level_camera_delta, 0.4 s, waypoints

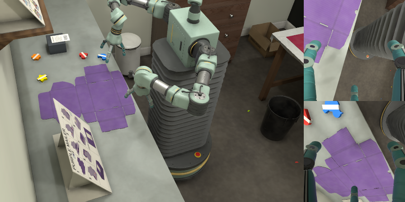R -170 1270 1615, -20 98 -6, 73 10 -67, 142, tips 0 -82 147, 71 41 147, -71 41 147. L 20 1248 1259, -1 91 42, 33 -40 86, 142, tips 0 82 147, 71 -41 147, -71 -41 147. Base. Camera 2269, 4 72 70, 100 -6 0

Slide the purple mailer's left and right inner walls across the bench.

R500500500t500500500i500500500m500500500 L471519491478533517500 B500500500
